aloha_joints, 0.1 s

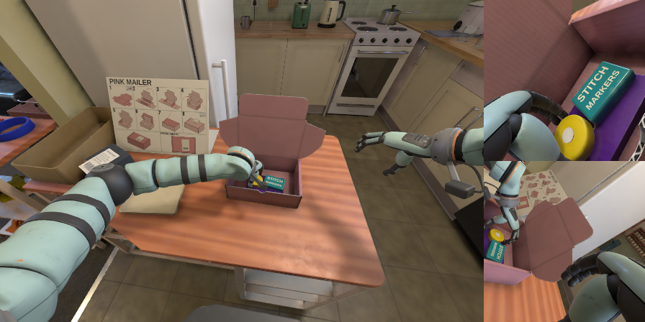R joints 41 83 -22 120 99 -54 15, 499 -248 1026, 27 11 -96, 67 69 27, 66, tips 12 0 104, 18 79 105, 3 79 105. L joints 69 36 -68 94 59 -77 81, 554 36 828, 0 1 -100, -95 31 0, 64, tips 12 -2 104, 18 -78 105, 4 -80 105. Torso joints 223. Base. Head 9 38. Camera 156 11 1347, 68 12 -73, 15 -99 -2
[1.201, 0.633, -1.187, 1.646, 1.023, -1.345, 1.420, 0.80, 0.012, -0.002, 0.104, 0.018, -0.078, 0.105, 0.004, -0.080, 0.105, 0.715, 1.457, -0.381, 2.100, 1.733, -0.949, 0.257, 0.82, 0.012, 0.000, 0.104, 0.018, 0.079, 0.105, 0.003, 0.079, 0.105, 0.223, 0.000, 0.000, 0.000, 0.149, 0.663]

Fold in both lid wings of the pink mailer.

[1.203, 0.635, -1.185, 1.649, 1.027, -1.349, 1.421, 0.75, 0.012, -0.004, 0.104, 0.018, -0.076, 0.105, 0.004, -0.078, 0.105, 0.715, 1.457, -0.381, 2.100, 1.733, -0.949, 0.257, 0.81, 0.012, 0.000, 0.104, 0.018, 0.078, 0.105, 0.003, 0.079, 0.105, 0.223, 0.000, 0.000, 0.000, 0.149, 0.663]
